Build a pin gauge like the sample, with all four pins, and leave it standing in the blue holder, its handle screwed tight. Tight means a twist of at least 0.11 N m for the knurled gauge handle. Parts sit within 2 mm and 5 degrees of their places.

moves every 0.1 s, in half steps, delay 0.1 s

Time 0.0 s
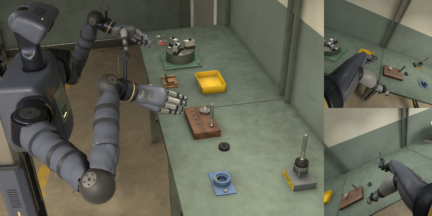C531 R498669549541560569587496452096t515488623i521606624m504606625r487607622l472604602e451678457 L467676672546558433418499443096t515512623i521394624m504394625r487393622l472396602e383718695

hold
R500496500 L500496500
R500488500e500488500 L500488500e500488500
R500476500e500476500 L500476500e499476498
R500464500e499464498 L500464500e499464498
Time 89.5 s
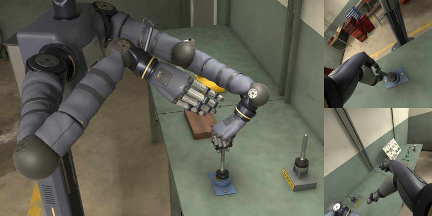C531 R521624479572560535546497411096t515488623i521606624m504606625r487607622l472604602e429631428 L541712534500600500597500525007t515469625i516440626m507455563r490457556l478458551e514653592

Lm500501504r500501503l500501503
Li500498500m500501507r500502506l501502505
Lm499500506r500501504l500500503
Lm499500503r500500504l500500503e504492502
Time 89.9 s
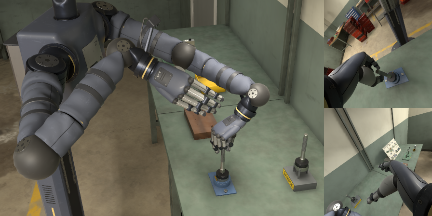C531 R521624478572560535546497411096t515488623i521606624m504606625r487607622l472604602e429631428 L541712534500600500597500525011t515471625i515435626m507457568r490459560l478460554e514653592

Li500501499m500500502r500500502
L500498500500496500500m500500502r500500502l501500502
L500500500500470500500m500500502r500500502
L501500502500438500500m500500502r500500502e513526586
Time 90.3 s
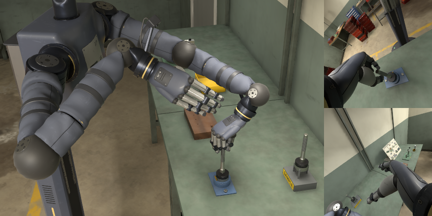C531 R521624478572560535546497411096t515488623i521606624m504606625r487607622l472604602e429631428 L541712534500600500596500528010t515471625i515435625m506457572r490459564l478460558e514652593

L500500504500412500500r500501501l500501501
L500500504500398500500
L499500503497392499500
L498498501497394499500e487522604
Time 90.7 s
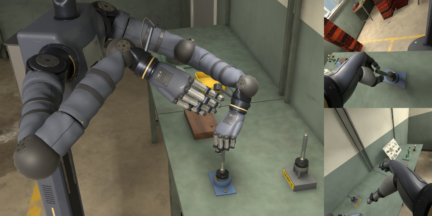C531 R522624479572560535546497411096t515488623i521606624m504606625r487607622l472604602e429631428 L541712534500600501559499581010t515471625i515435625m506457574r490460566l478461559e516659613

L497498499497402499500
L498500497497408499500
L499502498498412501500
L500500500500412500500
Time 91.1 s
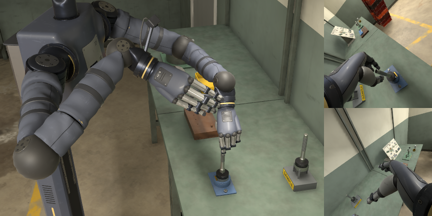C531 R521624478572560535546497411096t515488623i521606624m504606625r487607622l472604602e429631428 L541712534500600500491500600010t515471625i515435625m506457574r490460566l478461559e513662631

L498500501500412500500
L499498498500404500500
L499500498500396500500
L501500497499390498500
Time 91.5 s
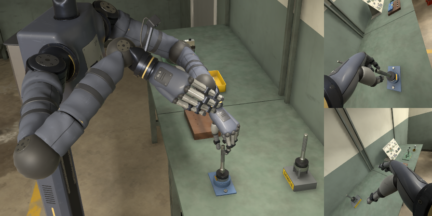C531 R521624479572560535546497411096t515488623i521606624m504606625r487607622l472604602e429631428 L541712534499600500430499572010t515471625i515435625m506457574r490460566l478461559e510667632

L502500499502388499500
L500500500502388499500
L500500500503392501500e481520397
L500500500503402501500
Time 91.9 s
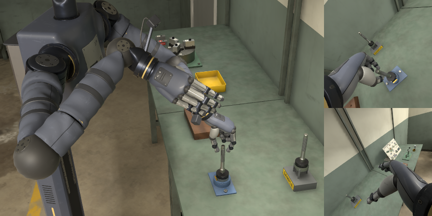C531 R521624479572560535546497411096t515488623i521606624m504606625r487607622l472604602e429631428 L541712534500600499400500508010t515471625i515435625m506457574r490460566l478461559e505676616

L498500501503418501500
L496502500503450501500
L497502502503480501500
L499500503
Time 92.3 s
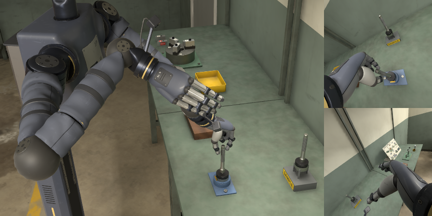C531 R521624478572560535546497411096t515488623i521606624m504606625r487607622l472604602e429631428 L541712534500600499412500453010t515471625i515435625m506457574r490460566l478461559e501678600

hold
Lt500495499i500502500
Lt500494499i500504500
Lt500494500
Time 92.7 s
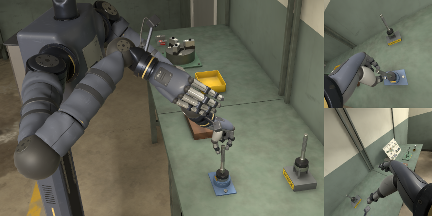C531 R521624479572560535546497411096t515488623i521606624m504606625r487607622l472604602e429631428 L541712534500600500413500451007t515469624i515436625m506457574r490460566l478461559e501678599

Li500504500
Lt500497500i500504500
Lt500499500i500499500
Lt500495499i500504499
Lt501491497i502508497m500500497r500500497l501499498
Lt501488496i502511496
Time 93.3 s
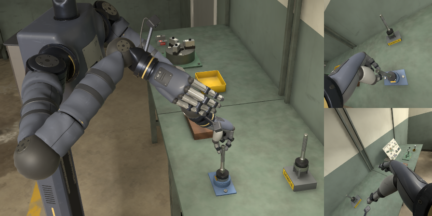C531 R521624479572560535546497411096t515488623i521606624m504606625r487607622l472604602e429631428 L541712534500600500413500451002t515465625i515439625m506457574r490460566l478461559e501678599

Lm500500497r500500497l501499497
Li501511497m500500497r500500497
Lm500500497l500500498
L500500500500504500500m500500497r500500497l500500498
